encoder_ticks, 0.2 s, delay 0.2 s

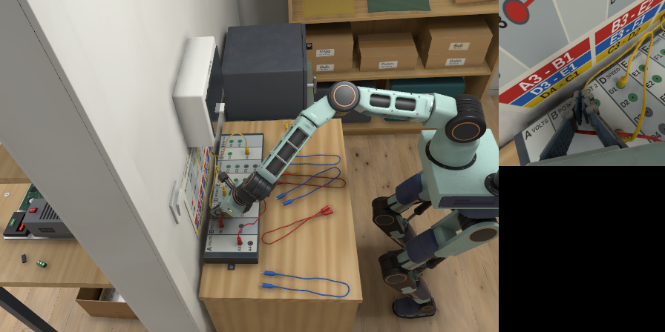R joints 8 75 53 67 77 -57 -89, 789 132 825, 58 -23 -78, -37 -93 0, 2. Torso joints 328. Base. Camera 506 942 2005, 12 -65 -75, -99 -7 -10
2135,2901,2655,2807,2926,1395,1035,2,328,0,0,2048

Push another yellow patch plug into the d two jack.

2145,2856,2675,2820,2965,1373,1004,0,328,0,0,2048
